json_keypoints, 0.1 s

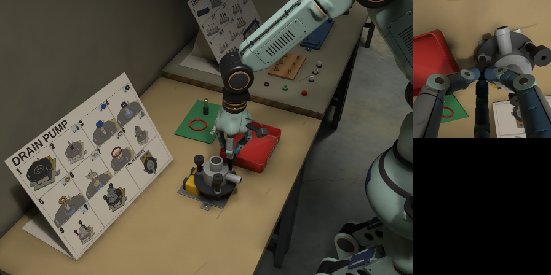R 383 289 132, 1 -1 -100, 61 79 0, 9, tips 0 -12 147, 11 6 147, -11 6 147. Base. Camera -73 1094 976, 42 -63 -65, -83 -56 1
{"arm": {"points": [382.5, 289.5, 251.9, 374.6, 277.5, 131.9, 391.9, 300.2, 131.9], "thumb": [0.0, -12.2, 147.1], "index": [10.7, 5.8, 146.7], "middle": [-10.8, 6.2, 147.0]}, "base": [0.0, 0.0, 0.000]}

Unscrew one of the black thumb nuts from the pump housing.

{"arm": {"points": [383.3, 288.7, 251.6, 370.2, 283.4, 131.6, 396.5, 294.4, 131.7], "thumb": [0.0, -12.4, 147.0], "index": [11.2, 6.3, 147.1], "middle": [-10.8, 6.3, 147.2]}, "base": [-0.1, 0.0, 0.000]}
